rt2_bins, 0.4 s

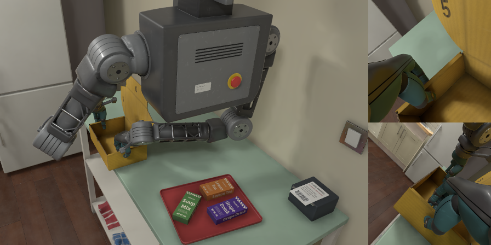R 255 166 60, 19 -4 -98, 96 22 17, 13, tips 14 36 120, 21 64 124, 4 64 124, -12 66 122. L 499 169 51, -14 -6 -99, -96 25 12, 3, tips 15 -39 123, 16 -58 123, 2 -55 124, -12 -54 121. Base. Camera -738 481 865, 73 -43 -53, -48 -87 5

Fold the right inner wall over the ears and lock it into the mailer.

0 127 128 118 123 150 124 255 128 131 126 128 127 127 128 127 127 128 128 128 128 128 128 128 128 128 255 128 128 128 128 128 128 128 128 128 128 128 128 128 128 128
